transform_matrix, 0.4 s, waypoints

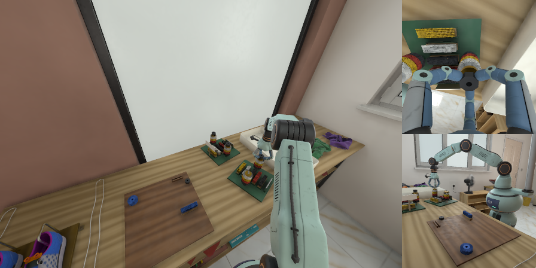R 447 -464 135, -1 1 -100, -19 -98 -1, 26, tips 0 -22 132, 19 10 132, -17 12 132. Base. Camera 49 171 780, 73 -36 -58, -44 -90 0
matrix: 0.981 -0.191 -0.009 0.447 -0.191 -0.981 0.012 -0.464 -0.011 -0.010 -1.000 0.135; gripper: 0.026; thumb: 0.000 -0.022 0.132; index: 0.019 0.010 0.132; middle: -0.017 0.012 0.132
base: 0.000 0.000 0.000

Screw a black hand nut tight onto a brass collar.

matrix: 0.453 -0.892 -0.004 0.446 -0.892 -0.453 0.009 -0.463 -0.010 0.000 -1.000 0.136; gripper: 0.011; thumb: 0.000 -0.005 0.121; index: -0.006 -0.001 0.112; middle: 0.006 -0.003 0.112
